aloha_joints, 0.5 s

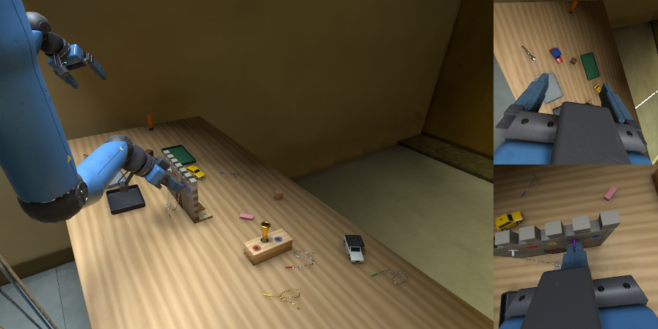R joints -23 1 83 -39 -66 70, 525 -163 912, 54 -40 -74, -59 -81 0, 3. L joints 0 17 113 0 -91 28, 630 218 1181, 64 0 -77, 36 -88 30, 94. Torso joints 845. Base. Camera -188 -654 1455, 82 30 -48, 36 -93 2
[0.003, 0.301, 1.979, -0.002, -1.585, 0.483, 1.00, -0.407, 0.015, 1.455, -0.683, -1.148, 1.225, 0.03, 0.845, 0.000, 0.000, 0.000]

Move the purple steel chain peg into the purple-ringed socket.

[0.002, 0.302, 1.977, -0.003, -1.584, 0.483, 1.00, -0.397, 0.022, 1.446, -0.683, -1.140, 1.219, 0.00, 0.845, 0.000, 0.000, 0.000]
